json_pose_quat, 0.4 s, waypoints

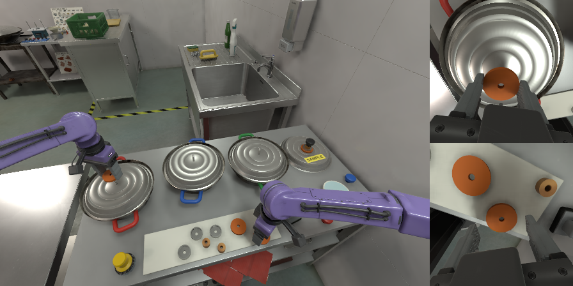R 358 -173 53, 0 0 -100, 71 -71 1, 73. L 532 345 160, 0 0 -100, -26 -97 0, 53. Base. Camera 132 -3 682, 72 -3 -70, -4 -100 0
{"right": {"position": [0.358, -0.173, 0.053], "rotation": [0.003, 0.924, 0.383, 0.001], "gripper": 0.073}, "left": {"position": [0.532, 0.345, 0.160], "rotation": [0.000, 0.991, -0.131, 0.000], "gripper": 0.053}, "base": [0.000, 0.000, 0.000]}

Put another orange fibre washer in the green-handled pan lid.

{"right": {"position": [0.360, -0.173, 0.023], "rotation": [0.000, 0.925, 0.380, 0.001]}, "left": {"position": [0.530, 0.345, 0.148], "rotation": [-0.001, 0.991, -0.131, 0.000], "gripper": 0.043}}
